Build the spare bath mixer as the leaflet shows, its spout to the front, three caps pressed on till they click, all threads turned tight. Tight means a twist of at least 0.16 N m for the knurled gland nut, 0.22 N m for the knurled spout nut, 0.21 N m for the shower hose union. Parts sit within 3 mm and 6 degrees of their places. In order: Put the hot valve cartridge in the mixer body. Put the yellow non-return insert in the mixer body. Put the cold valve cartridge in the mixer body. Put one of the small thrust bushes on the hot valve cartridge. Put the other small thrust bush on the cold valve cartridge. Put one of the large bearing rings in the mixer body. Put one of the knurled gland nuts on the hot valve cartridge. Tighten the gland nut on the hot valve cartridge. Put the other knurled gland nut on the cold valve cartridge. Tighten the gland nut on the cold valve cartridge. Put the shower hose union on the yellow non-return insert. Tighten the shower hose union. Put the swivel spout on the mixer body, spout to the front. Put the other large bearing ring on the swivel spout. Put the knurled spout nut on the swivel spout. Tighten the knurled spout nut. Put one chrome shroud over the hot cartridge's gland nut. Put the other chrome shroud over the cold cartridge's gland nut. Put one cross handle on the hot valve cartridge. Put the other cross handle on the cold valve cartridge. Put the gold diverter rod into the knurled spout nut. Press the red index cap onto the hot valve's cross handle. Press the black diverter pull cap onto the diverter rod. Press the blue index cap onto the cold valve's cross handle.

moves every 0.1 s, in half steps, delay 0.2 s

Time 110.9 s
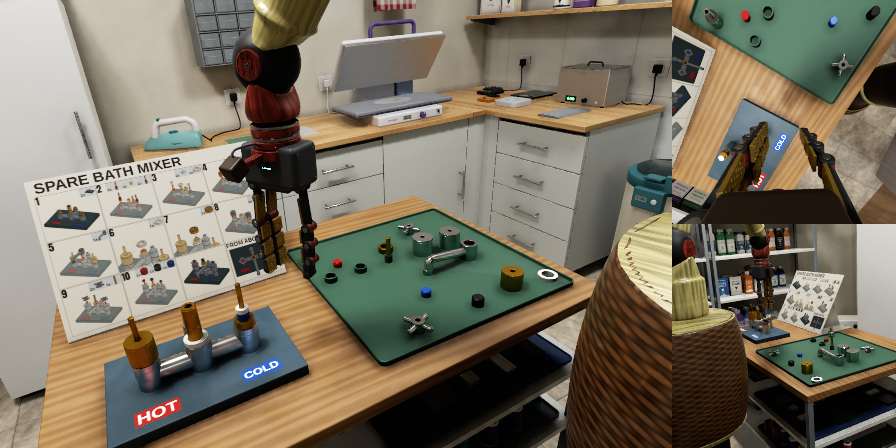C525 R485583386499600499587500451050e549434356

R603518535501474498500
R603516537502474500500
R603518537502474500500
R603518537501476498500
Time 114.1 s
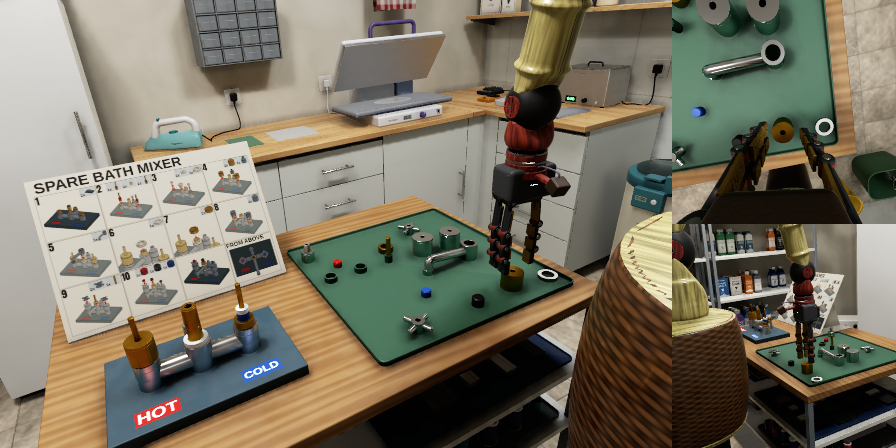C525 R578609418501600500595500531050e588440388

R501528498
R501518498500500500475
R501508498
hold
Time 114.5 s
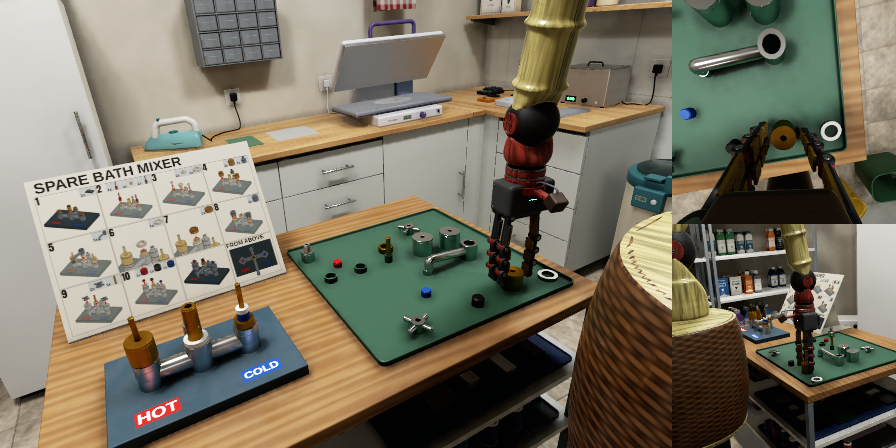C525 R578615418500600499595501531050e587445392

hold
Re488498519
hold
hold
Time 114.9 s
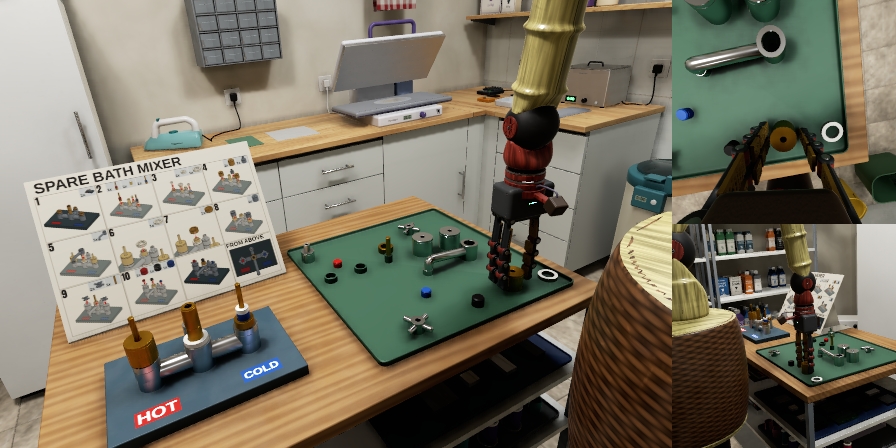C525 R578616418500600499595501531042e586445393

hold
hold
R500488500
R498476499
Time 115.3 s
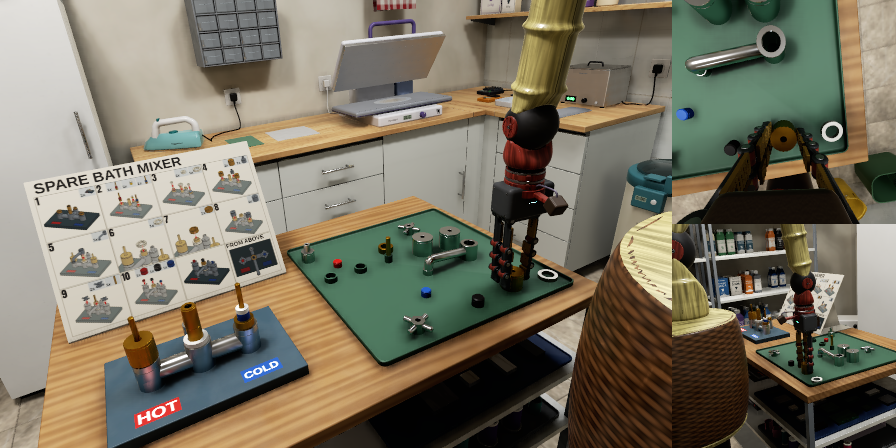C525 R578616418500600499595500531038e586445393

R479464491
R455458482500498500500
R426454476502496500500
R407456471500496500500
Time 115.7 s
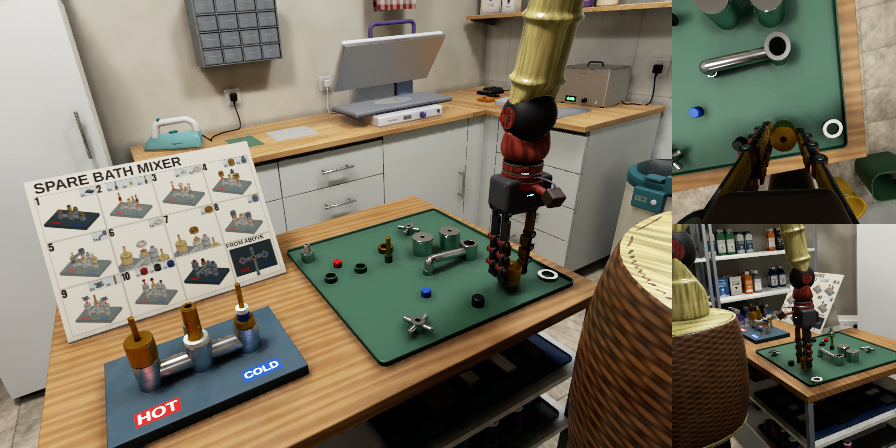C525 R573610417500600500595500531038e584440388

R397458465498496500500
R397460465499496502500
R397462467499496502500
R397464467499496502500
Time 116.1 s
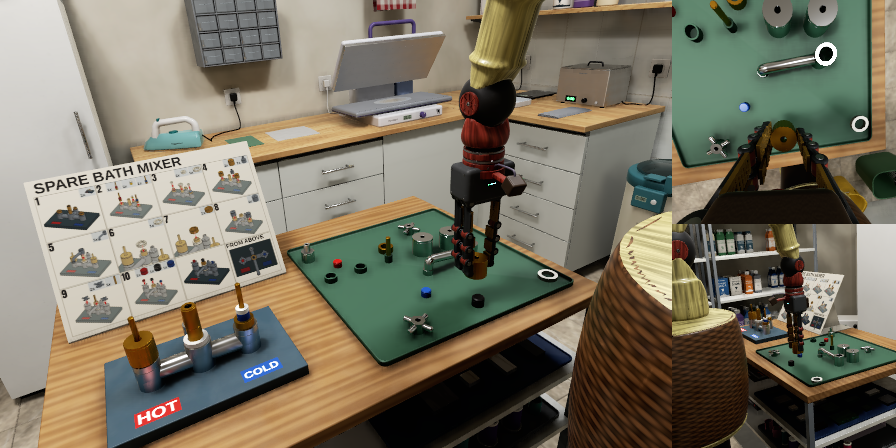C525 R553601411501600500594499534038e574435378

R397462467499494502500
R397462467
R397462467499496502500
R397462467499496502500
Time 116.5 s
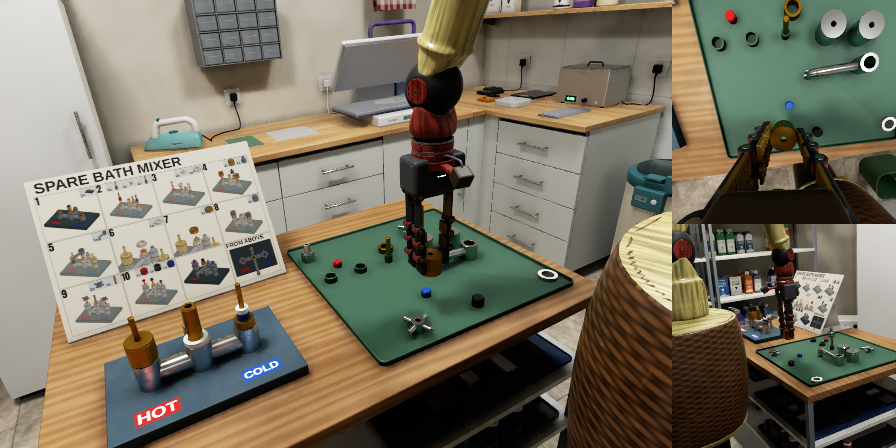C525 R531594404501600500593499537038e565432369

R396462467499496502500
R396462469499496502500
R398464469499496502500
R397462467499496502500
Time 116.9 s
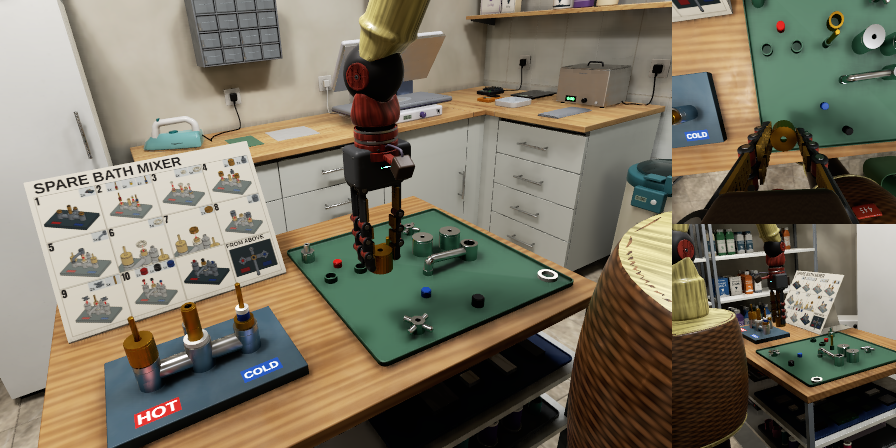C525 R509587398501600500592499540038e557431363

R397462467499496502500
R397462467499494502500
R398466469
R398470469500496502500
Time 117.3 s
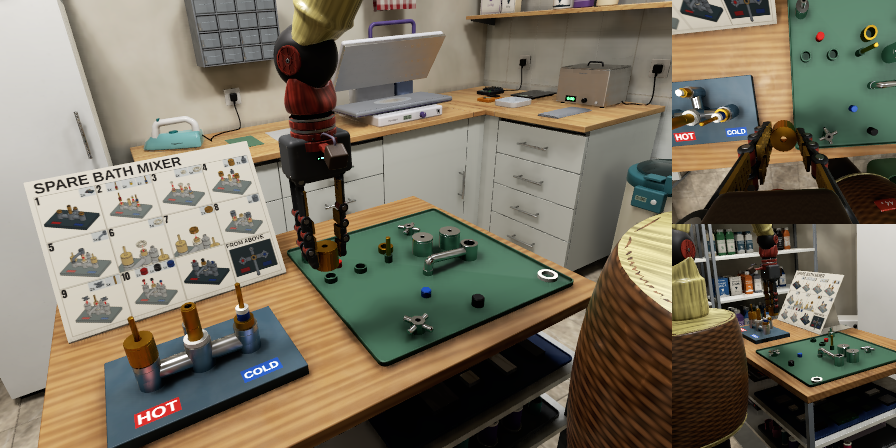C525 R487580391501600500590499543038e549433358

R400484468500496502500
R406500469499496502500
R428526476499496502500
R451542485
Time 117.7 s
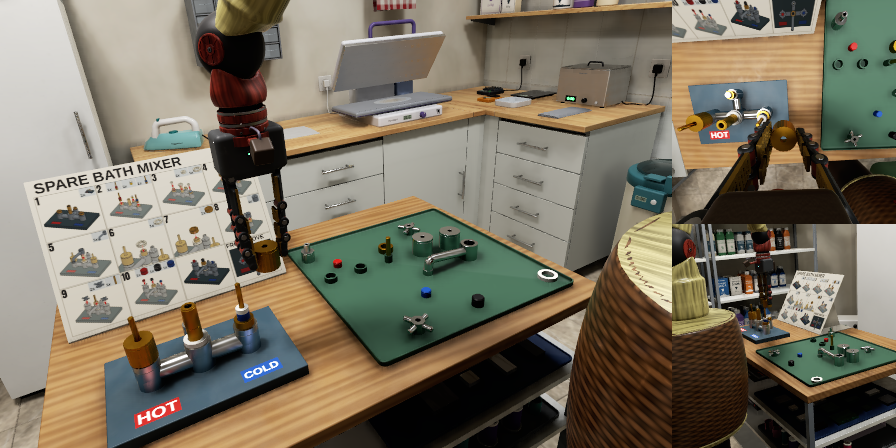C525 R466578385501600500589499545038e539438355

R479544491
R495530497
R504512499
hold
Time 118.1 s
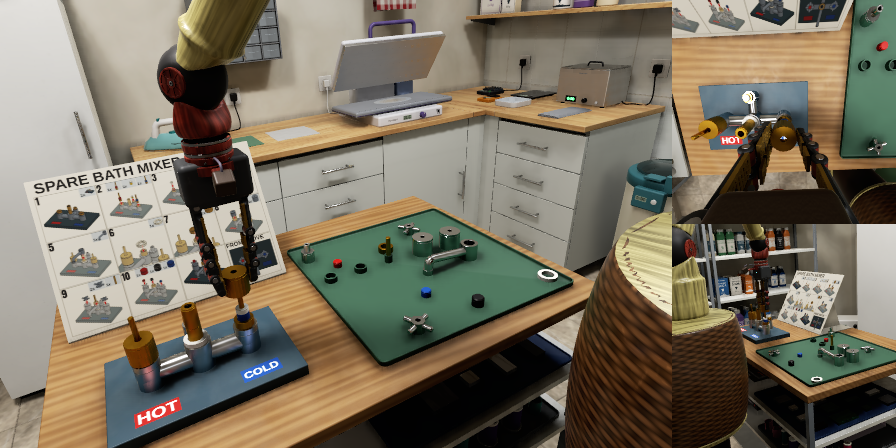C525 R458587383501600500589500546038e532445355

hold
hold
hold
R502498500
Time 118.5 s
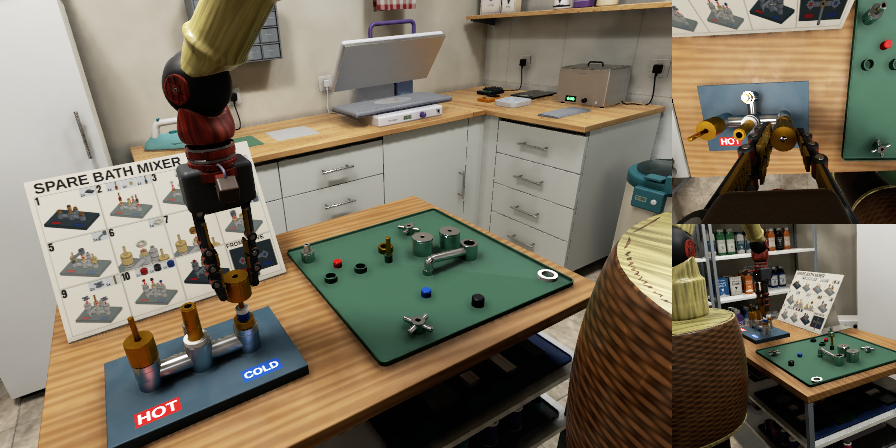C525 R459587383500600500589500546038e532446355

R504500499500500498500
R504500499
R503500497
R501502498
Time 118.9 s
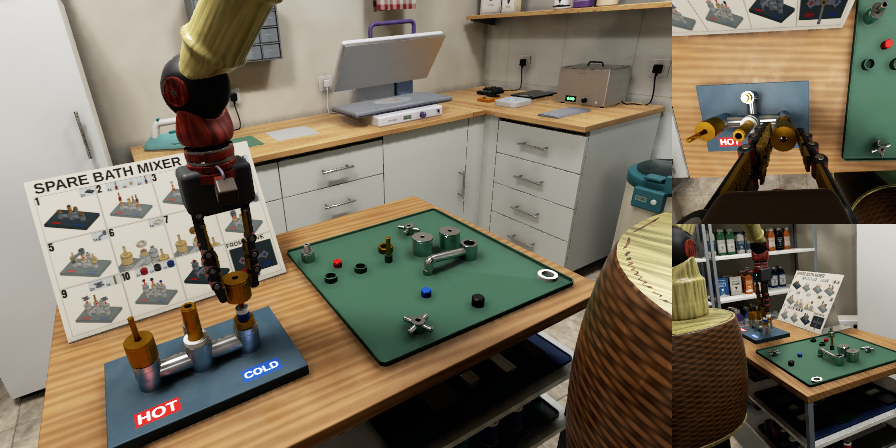C525 R459588383501600500589499546038e531446355

R504504499
R504502499
R504502499
R504500499
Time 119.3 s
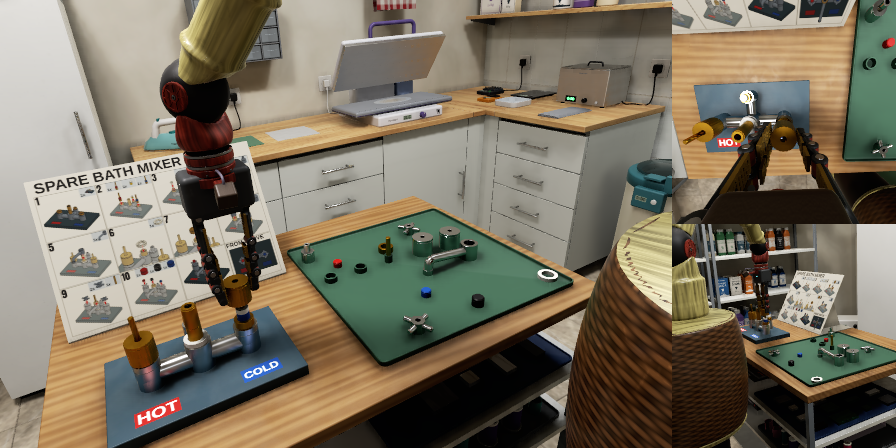C525 R458589383501600500589499546038e530447356

R502502500
R502502500
R504506499
R504506499
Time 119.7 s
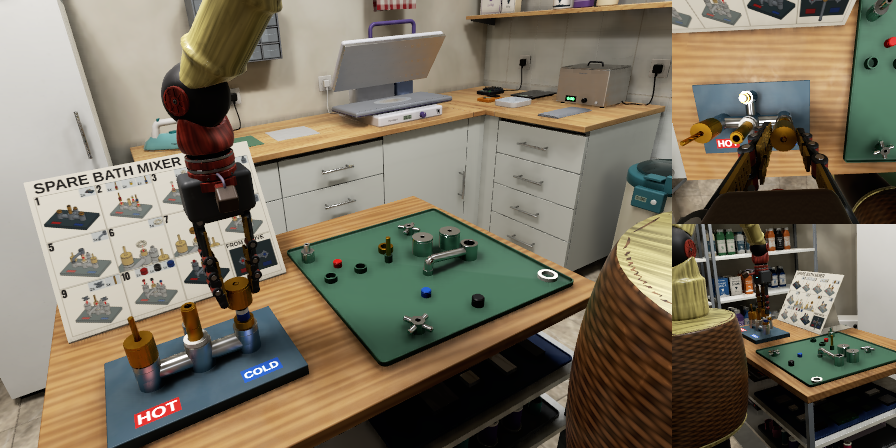C525 R458591383501600500589499546038e530448356

R504506499
R502504500
R502506500
R502506500
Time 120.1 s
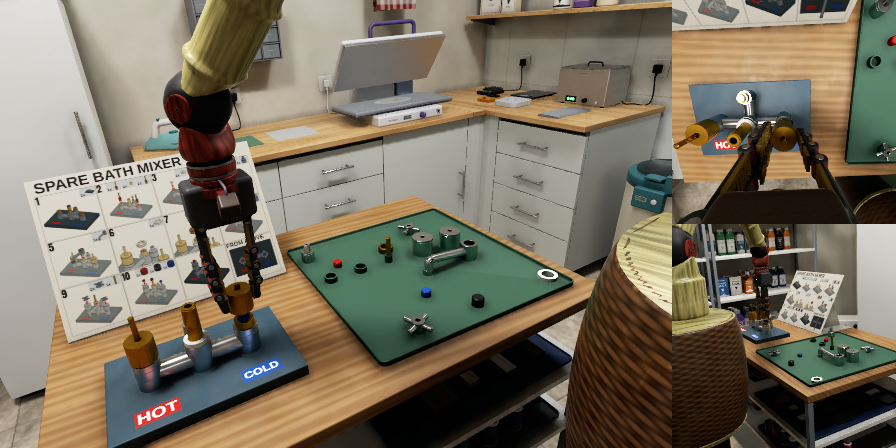C525 R459593383501600500589499546038e529449356

R504506499
R504506499
R504508499
R504506499
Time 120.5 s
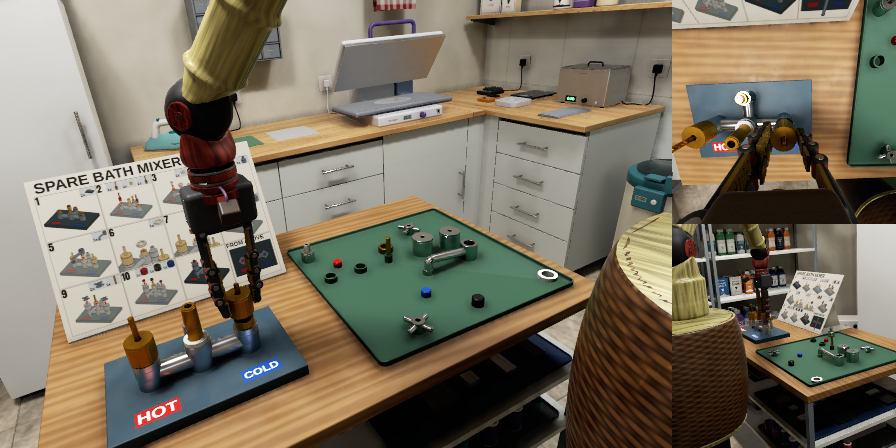C525 R458595383501600500589499546038e528451356

R504504499
R504502499
R502502500
R502500500
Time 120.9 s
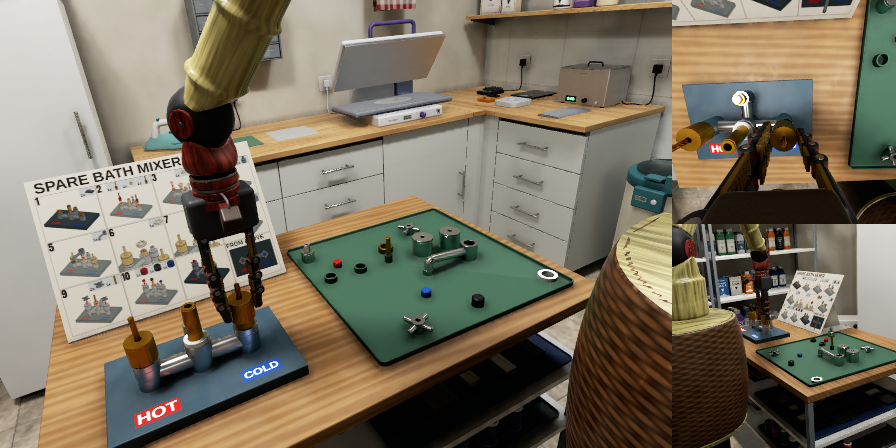C525 R459597383501600500589499546038e527452357

R502500500
R504502499
R504506499
hold
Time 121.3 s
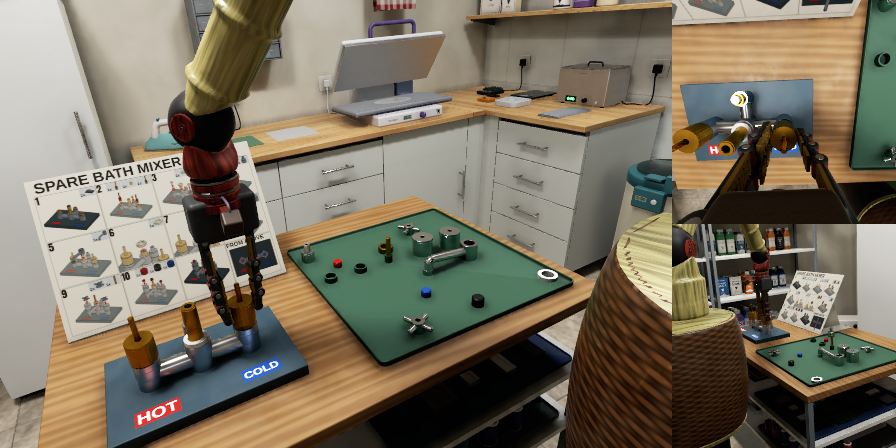C525 R459598383502600500589499546038e527453357

R502496500
hold
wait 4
R502496500500540500500
R502496500500580502500
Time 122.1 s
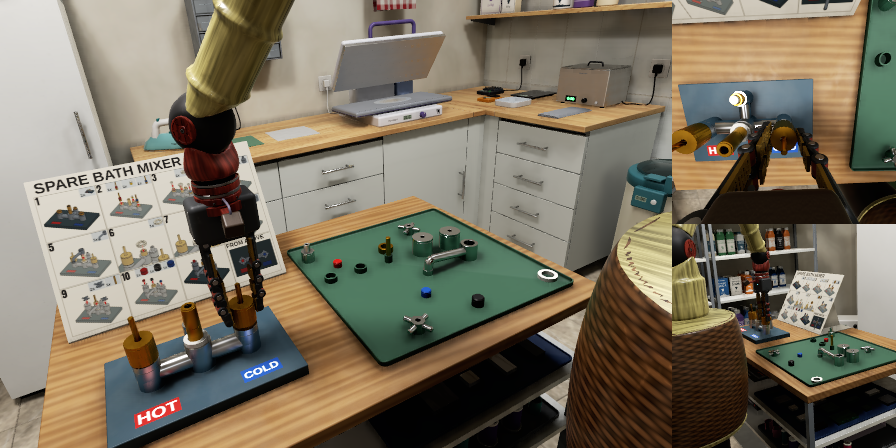C525 R459599383501600500589499546038e527453357

R502496500500600502500
R502496500500602500500
R500496500500602500500
R500496500502602500500
